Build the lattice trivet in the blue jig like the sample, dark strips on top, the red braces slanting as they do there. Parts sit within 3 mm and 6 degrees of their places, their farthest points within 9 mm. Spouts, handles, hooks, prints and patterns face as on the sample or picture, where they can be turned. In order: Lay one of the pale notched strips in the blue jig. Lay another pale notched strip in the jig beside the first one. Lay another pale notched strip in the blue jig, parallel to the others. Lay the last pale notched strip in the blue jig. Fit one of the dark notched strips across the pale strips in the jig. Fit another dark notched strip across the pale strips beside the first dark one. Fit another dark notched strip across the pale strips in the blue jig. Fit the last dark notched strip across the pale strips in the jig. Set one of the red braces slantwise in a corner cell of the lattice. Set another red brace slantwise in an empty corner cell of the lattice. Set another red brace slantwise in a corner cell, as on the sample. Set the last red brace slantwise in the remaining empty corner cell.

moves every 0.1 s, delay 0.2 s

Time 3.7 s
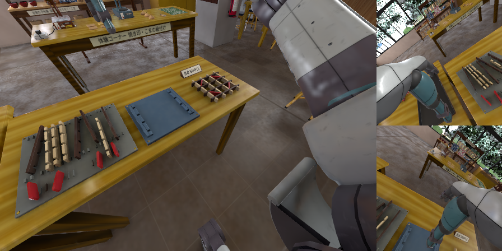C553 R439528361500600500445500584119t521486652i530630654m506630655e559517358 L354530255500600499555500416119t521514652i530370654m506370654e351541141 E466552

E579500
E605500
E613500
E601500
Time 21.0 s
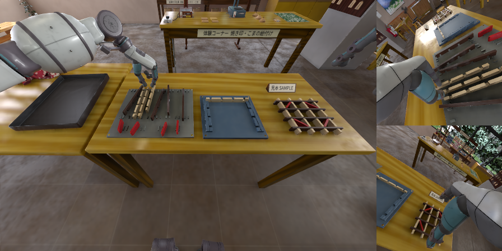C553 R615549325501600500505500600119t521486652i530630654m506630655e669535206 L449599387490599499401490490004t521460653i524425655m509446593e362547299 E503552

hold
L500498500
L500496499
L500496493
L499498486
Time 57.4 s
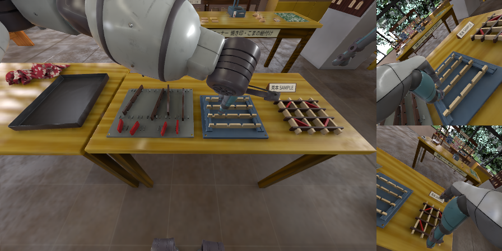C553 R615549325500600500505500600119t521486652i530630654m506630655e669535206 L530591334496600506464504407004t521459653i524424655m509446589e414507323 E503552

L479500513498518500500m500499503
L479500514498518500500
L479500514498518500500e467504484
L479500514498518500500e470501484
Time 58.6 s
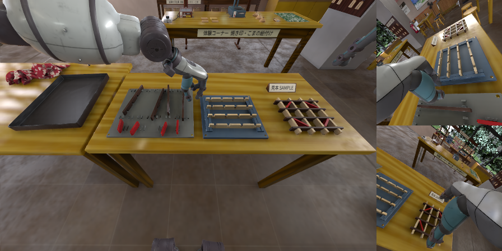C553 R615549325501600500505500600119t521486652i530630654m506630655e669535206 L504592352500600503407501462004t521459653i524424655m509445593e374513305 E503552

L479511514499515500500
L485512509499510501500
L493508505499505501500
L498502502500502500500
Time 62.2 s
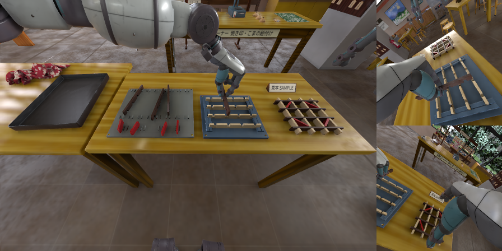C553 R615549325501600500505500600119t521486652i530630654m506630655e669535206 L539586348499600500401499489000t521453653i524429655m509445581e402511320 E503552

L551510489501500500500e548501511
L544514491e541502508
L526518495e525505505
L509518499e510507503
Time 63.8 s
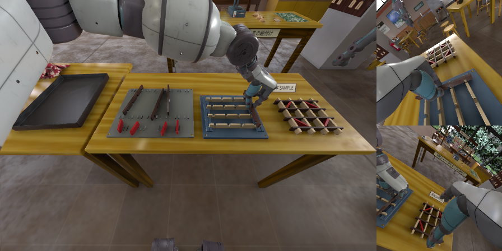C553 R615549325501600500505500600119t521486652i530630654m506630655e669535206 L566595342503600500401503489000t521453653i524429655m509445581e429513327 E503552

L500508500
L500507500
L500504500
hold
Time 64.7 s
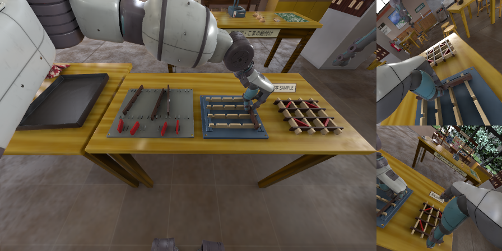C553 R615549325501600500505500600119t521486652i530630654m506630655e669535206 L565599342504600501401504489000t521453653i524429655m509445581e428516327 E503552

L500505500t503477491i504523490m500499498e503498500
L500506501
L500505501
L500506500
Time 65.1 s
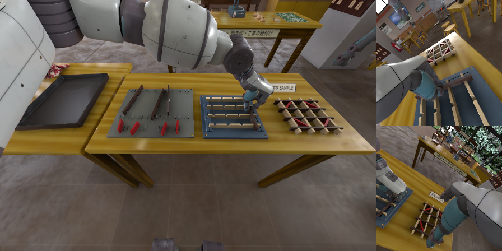C553 R615549325501600500505500600119t521486652i530630654m506630655e669535206 L565601342504600501401504488000t521452653i524430655m509444580e428515327 E503552

hold
L500505501
hold
hold
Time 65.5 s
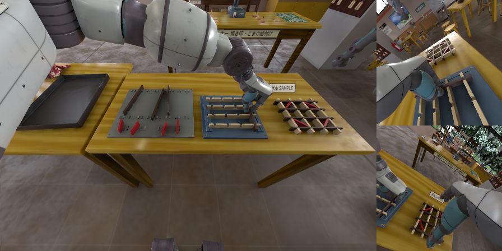C553 R615549325501600500505500600119t521486652i530630654m506630655e669535206 L566602342504600502401504488000t521452653i524430655m509444580e429516328 E503552

Lt503482494i503517494m500500499
L500501500t501494498i501506498
Lt500501500i500499500m500500501
L500500500m500500501
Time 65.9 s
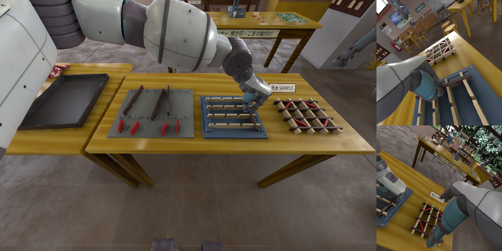C553 R615549325501600500505500600119t521486652i530630654m506630655e669535206 L566602342505600502401505488000t521453653i524430655m509444579e429516328 E503552

Li500499500
L500498501t500500499i500499500
L501497501t500503500i499497500
L501494500t500504500i499497500
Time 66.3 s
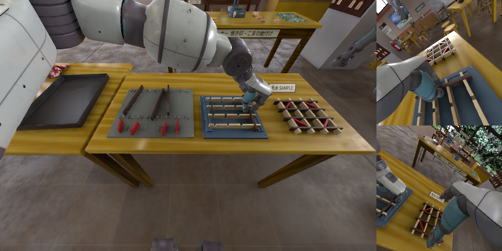C553 R615549325501600500505500600119t521486652i530630654m506630655e669535206 L565602342504600502401504488000t521455653i524428655m509444580e428516327 E503552

L500489500
L499485502500501500500i500499500m500500502
L494488513499506502500t501501500m500503506
L489494525499510503500m500501505e497518503
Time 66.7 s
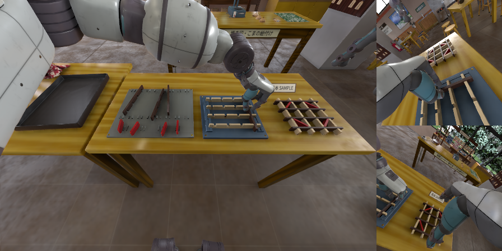C553 R615549325501600500505500600119t521486652i530630654m506630655e669535206 L565599342504600502401504488003t521458653i524425655m509444580e428515327 E503552

L489500527499509503500m500503506
L492503520499507502500i500499500m500502505
L496504510m500501504
L498505503m500500503
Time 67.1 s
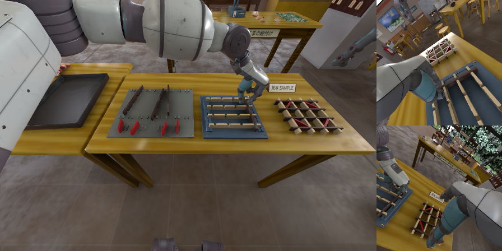C553 R615549325501600500505500600119t521486652i530630654m506630655e669535206 L562596351501600500400501500002t521459653i524425655m509447587e427520328 E503552

L500505500m500499502
L500506500m500499502
L500506500
L500507500m500499501
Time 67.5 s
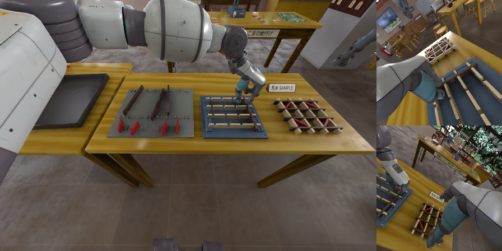C553 R615549325501600500505500600119t521486652i530630654m506630655e669535206 L561598353501600500400501502003t521459653i524424655m509447591e427524329 E503552

Lm500499501
hold
hold
L499502500
L498498500i499498501
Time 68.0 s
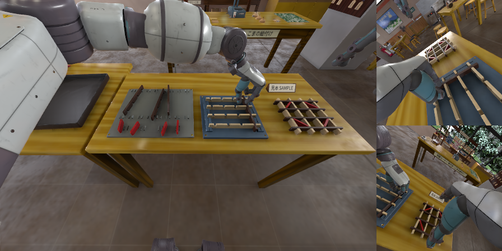C553 R615549325501600500505500600119t521486652i530630654m506630655e669535206 L561599353501600500400501502003t521459653i524425654m509446593e427525329 E503552

L492492501e494491498
L484487503500499501500
L470485504500498500500i500501500
L457488506500497500500e460493490
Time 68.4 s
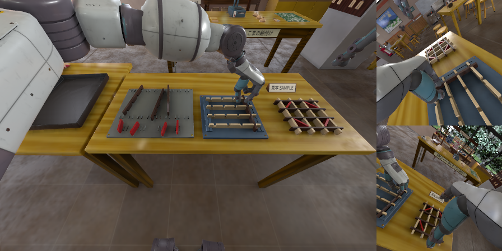C553 R615549325501600500505500600119t521486652i530630654m506630655e669535206 L559597353501600500400501502004t521459653i523423655m509446593e425523328 E503552

L448491509500496500500e454494487
L445493509499496500500e453497485
L445496508499496500500e453499483
L445498508500496501500e456500482
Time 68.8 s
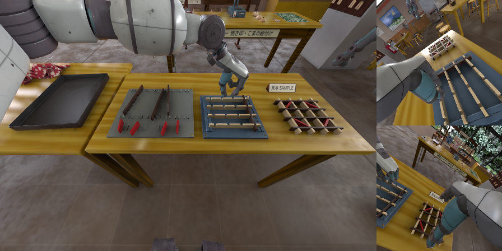C553 R615549325501600500505500600119t521486652i530630654m506630655e669535206 L541592356501600501400501497003t521459653i524424655m509446593e410520324 E503552

L445498508500496501500e456503480
L445500508499496501500e458505479
L445500509499496500500e459504477
L445503509499495500500e461504476
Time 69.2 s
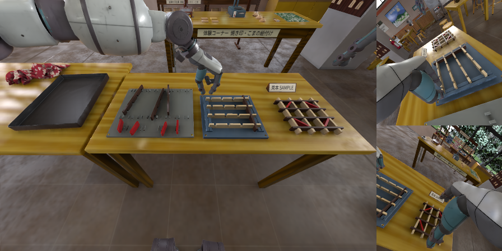C553 R615549325500600500505500600119t521486652i530630654m506630655e669535206 L517590360501600501400501491003t521459653i524424655m509446593e390520316 E503552

L445504508500495501500e464506476
L446504508500496501500e467507476
L448506508500497500500e469509476
L452510507500497500500e473510478
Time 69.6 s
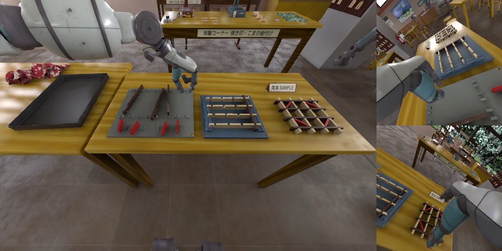C553 R615549325500600500505500600119t521486652i530630654m506630655e669535206 L494591364500600501401501484003t521459653i524424655m509446593e373522306 E503552

Re500501500 L465514505e482509485
L480511504500499501500
L492506503
hold
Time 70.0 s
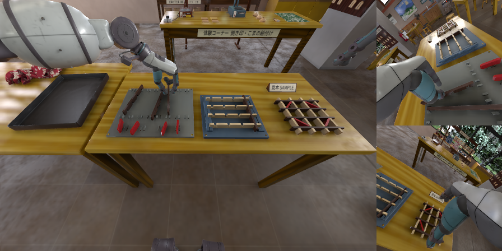C553 R615549325501600500505500600119t521486652i530630654m506630655e669535206 L476596367501600501402501481003t521459653i524424655m509446593e361527297 E503552

L500500500
hold
hold
L500503501
L500507501499499500500
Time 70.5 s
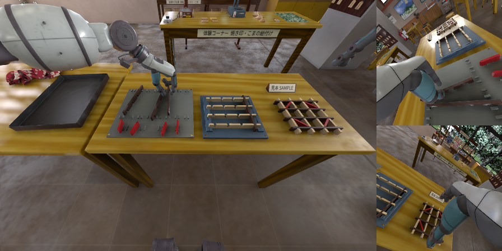C553 R615549325501600500505500600119t521486652i530630654m506630655e669535206 L475598367500600501402500480003t521459653i524424655m509446593e360528296 E503552

L500510500
L501511500500500500500
L500511500
L500509500
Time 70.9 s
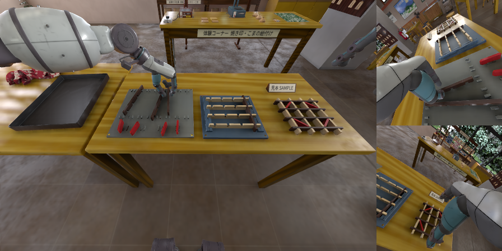C553 R615549325501600500505500600119t521486652i530630654m506630655e669535206 L475600367500600500402500479003t521459653i524424655m509446593e360529297 E503552

L500505500
hold
L500500500
hold
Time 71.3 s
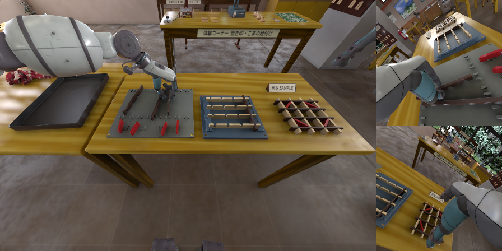C553 R615549325501600500505500600119t521486652i530630654m506630655e669535206 L475604367500600500402500480003t521459653i524424655m509446593e361531297 E503552

Lt500499500i501503500
L500501500t500495500i501506500
Li501507500
L500501500t500496500i501507500
Lt500499500i500503499
Lt500496498i500506497m500500498
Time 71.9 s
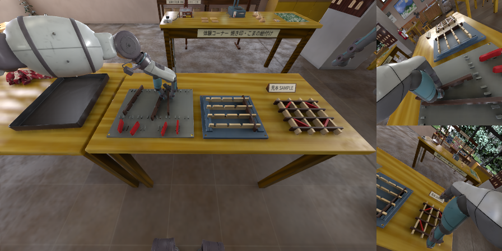C553 R615549325501600500505500600119t521486652i530630654m506630655e669535206 L475604367500600500402500480000t522456653i524429656m509446593e361531297 E503552

L500500500t501494498i501506497m500501496
L500493500t501493498i501507498
L501484499m500500496e500490499
L506472498m500500496e503485501
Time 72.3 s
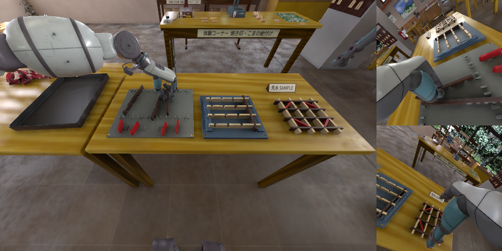C553 R615549325501600500505500600119t521486652i530630654m506630655e669535206 L475604367500600500402500480000t521455653i524431655m509446591e361531297 E503552

L514466495m500500496e504484502
L529471491500501500500m500500496e513485510
L543481487e521486517
L551487486500502500500m500499497e527485521
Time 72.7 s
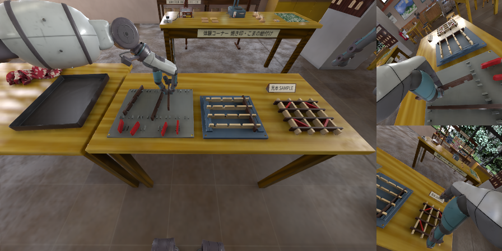C553 R615549325501600500505500600119t521486652i530630654m506630655e669535206 L478594366500600500402500480000t521455653i524431655m509446586e362526297 E503552

L553492485500502500500e530487522
L552494485500502500500e532489522
L552496484500502500500e535489522
L552498484500502499500e535488520
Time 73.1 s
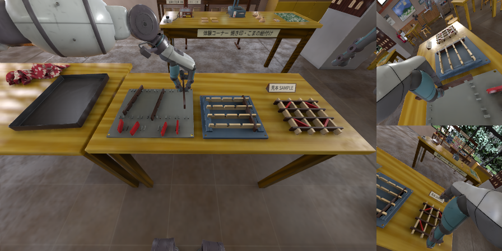C553 R615549325501600500505500600119t521486652i530630654m506630655e669535206 L497587360500600500402500482000t521455653i524431655m509446582e372519305 E503552

L553498484500502499500e537491520
L552500484500502500500e539491519
L552502484500502500500e541491518
L552504484501502500500e542494517
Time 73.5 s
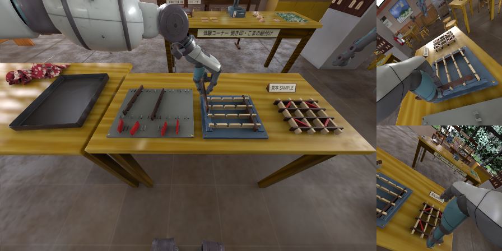C553 R615549325501600500505500600119t521486652i530630654m506630655e669535206 L519586353500600500401500485000t521455653i524431655m509445581e388515314 E503552

L551505485501502499500e544497516
L547511486500502499500e542500514
L539515488e535502511
L524517493e521505507
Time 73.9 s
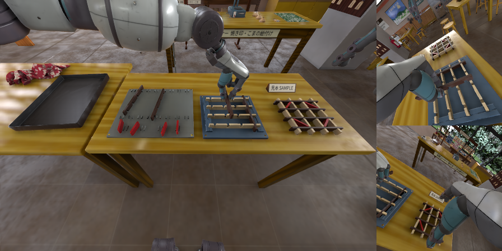C553 R615549325501600500505500600119t521486652i530630654m506630655e669535206 L541587346499600500401499488000t521455653i524431655m509445581e407512322 E503552

L509515498e508504503
L500511500e500504501
Le499501500
hold
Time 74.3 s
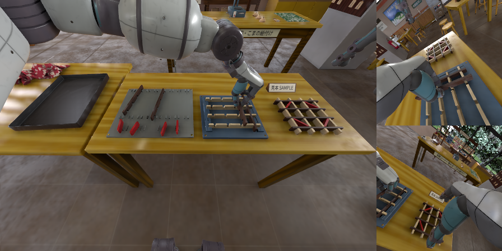C553 R615549325501600500505500600119t521486652i530630654m506630655e669535206 L553594342499600500401499489000t521455653i524431655m509445581e417513325 E503552

hold
L499503500500500498500
L499506500500499497500
L499508500500499497500
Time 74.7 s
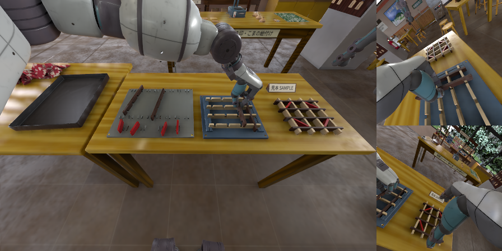C553 R615549325501600500505500600119t521486652i530630654m506630655e669535206 L553595343500600500401500489000t521455653i524431655m509445581e417513325 E503552

L500508500
L500508501
L500506501
hold
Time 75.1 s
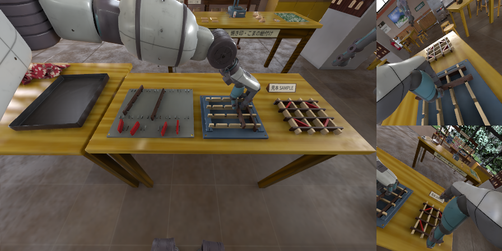C553 R615549325501600500505500600119t521486652i530630654m506630655e669535206 L553598343503600500401503488000t521455653i524431655m509445581e416516325 E503552

L500502501
hold
hold
L500502501499500500500t501492498i502509497m500499500
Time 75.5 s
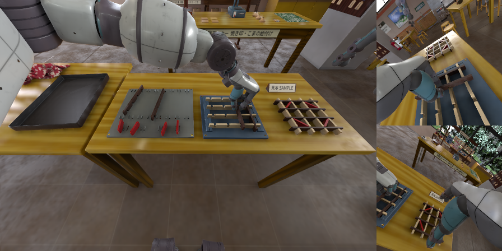C553 R615549325501600500505500600119t521486652i530630654m506630655e669535206 L553599343503600500401503488000t522455653i524431655m509445581e416517325 E503552

L500501501498500500500t502484495i503516494
L500502500t502477491i504523490
L500503500t503477491i504523490m500500499
L500505500m500500498
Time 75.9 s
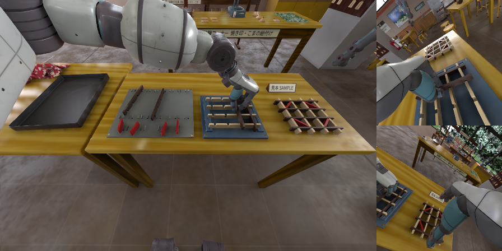C553 R615549325501600500505500600119t521486652i530630654m506630655e669535206 L553600343503600498401503488000t522455653i525432655m509445581e416518325 E503552

L500507500
L500507500t503478492
L500507499
L500507500
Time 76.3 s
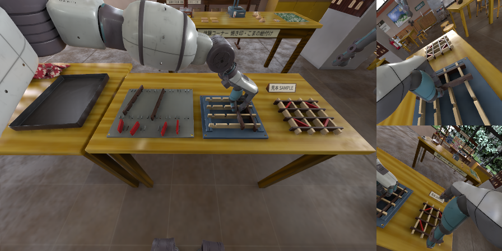C553 R615549325501600500505500600119t521486652i530630654m506630655e669535206 L553602343503600498401503488000t521454653i525432655m509445580e416519326 E503552

L500505500
L500505500
hold
hold
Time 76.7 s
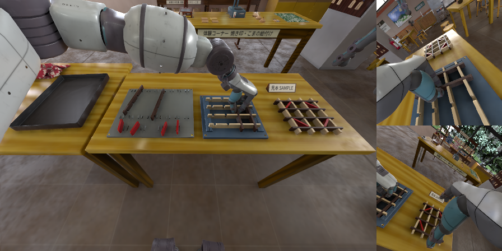C553 R615549325501600500505500600119t521486652i530630654m506630655e669535206 L553603343504600498401503488000t521454653i525432655m509445579e416521326 E503552

L500503500t502489497i502512496
L500502500t500499500i500500501
L500501501t500501500i500499500
L500501501
L500500500t500501500i500500499
L500498500i500499499e502497500
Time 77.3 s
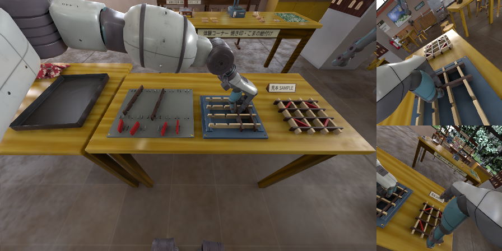C553 R615549325501600500505500600119t521486652i530630654m506630655e669535206 L553603343503600498401503488000t521456653i525430656m509445579e416520326 E503552

L500496500t500504499i499496499e500495499
Re500499499 L500494500e500496499
L500487500t500502500m500500501e500494499
L497485500i500498501m500501506e496494498
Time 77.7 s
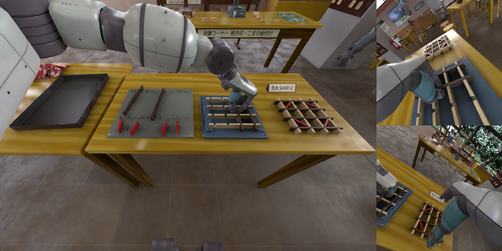C553 R615550325501600500505500600119t521486652i530630654m506630655e669536206 L553603343503600498401503488002t521458652i524428654m509445579e416521326 E503552

L484478504500501500500m500501505e483492494
L466482506m500503506e468496490
L453487508500502500500m500502505e459502487
L448491509m500501504e455505484
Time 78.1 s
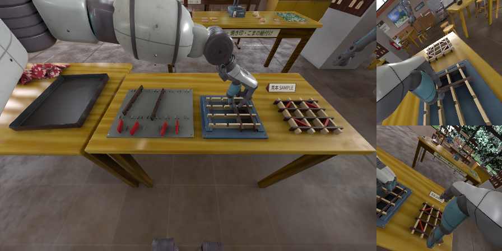C553 R615549325500600500505500600119t521486652i530630654m506630655e669535206 L548595344503600498401503489004t521459653i524425655m509446585e412517324 E503552

L447495509500502501500m500500503e456510483
L448496509500503501500m500499502e459509482
L448498509499503501500m500499502e461510481
L447499509500503501500m500498503e461511479
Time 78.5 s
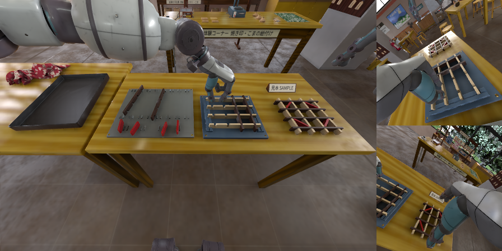C553 R615549325501600500505500600119t521486652i530630654m506630655e669535206 L526591348503600499400503492003t521459653i524425655m509448590e394518318 E503552

L446500509500503501500e463511478
L446501509500503501500e465510477
L447502509500502502500e468508477
L447503509500502502500e470510477
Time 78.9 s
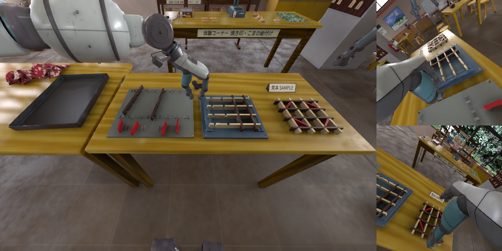C553 R615549325501600500505500600119t521486652i530630654m506630655e669535206 L504591352502600500400502496004t521459653i524425655m509446593e377523309 E503552

L447504509500503501500e471510476
L447506510e473510476
L450508510500502501500e478508479
L456510508e482508482
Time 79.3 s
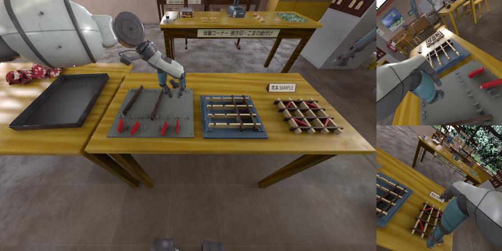C553 R615549325500600500505500600119t521486652i530630654m506630655e669535206 L481592356502600500400502500004t521459653i524425655m509445593e363527298 E503552

L468511506
L481512503499501501500
L492508501
L498503501
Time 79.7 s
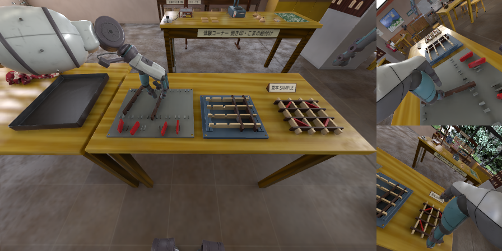C553 R615549325501600500505500600119t521486652i530630654m506630655e669535206 L465596359501600500400501501004t521459653i524425655m509445593e354531290 E503552

hold
hold
L500504500
L500507500
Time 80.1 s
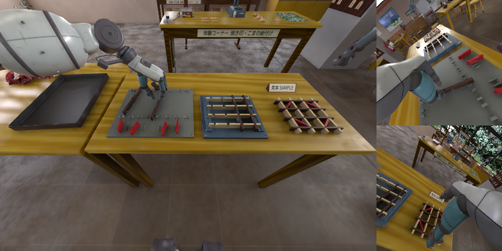C553 R615549325501600500505500600119t521486652i530630654m506630655e669535206 L464597359501600500400501502004t521459653i524425655m509445593e354532290 E503552

L500510500
L500510500
L500510500
L500508500
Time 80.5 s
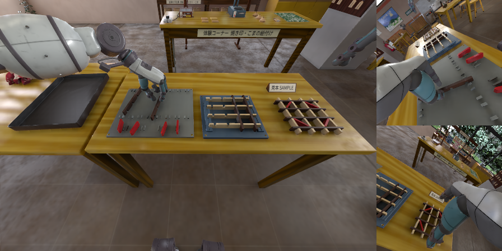C553 R615549325501600500505500600119t521486652i530630654m506630655e669535206 L464601359500600500400501502004t521459653i524425655m509445593e354533290 E503552

L500505500
hold
hold
hold
